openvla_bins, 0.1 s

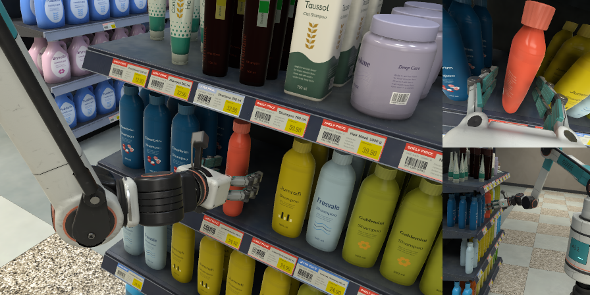R 27 57 820, 48 -8 88, 85 31 -43, 84. Camera 531, 7 -88 -48

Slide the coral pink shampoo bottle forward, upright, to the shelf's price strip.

122 130 117 124 127 130 179
